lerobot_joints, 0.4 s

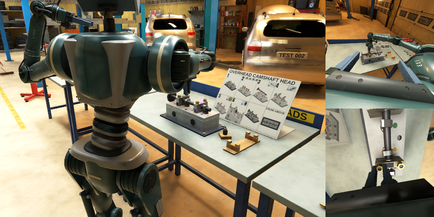R joints 84 5 -88 42 -96 87 147, 608 -68 155, 0 0 -100, -94 33 0, 16. L joints 17 66 61 132 -47 88 7, 239 270 531, 55 -77 -31, -81 -58 0, 110. Torso joints 487. Base. Camera -661 -530 554, 84 41 -35, 43 -90 -1
{"right_j1.pos": 84.1, "right_j2.pos": 4.6, "right_j3.pos": -87.6, "right_j4.pos": 42.1, "right_j5.pos": -95.6, "right_j6.pos": 87.2, "right_j7.pos": 146.9, "right_grip.pos": 15, "left_j1.pos": 16.5, "left_j2.pos": 66.5, "left_j3.pos": 61.1, "left_j4.pos": 132.3, "left_j5.pos": -47.5, "left_j6.pos": 87.6, "left_j7.pos": 7.4, "left_grip.pos": 100, "t1.pos": 486.8, "forward.pos": 0.0, "left.pos": 0.0, "turn_left.pos": 0.0}

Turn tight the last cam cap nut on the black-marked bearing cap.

{"right_j1.pos": 84.0, "right_j2.pos": 4.5, "right_j3.pos": -87.4, "right_j4.pos": 42.1, "right_j5.pos": -95.7, "right_j6.pos": 87.3, "right_j7.pos": 159.7, "right_grip.pos": 28, "left_j1.pos": 16.6, "left_j2.pos": 66.5, "left_j3.pos": 61.1, "left_j4.pos": 132.3, "left_j5.pos": -47.5, "left_j6.pos": 87.6, "left_j7.pos": 7.4, "left_grip.pos": 100, "t1.pos": 486.8, "forward.pos": 0.1, "left.pos": 0.0, "turn_left.pos": 0.0}
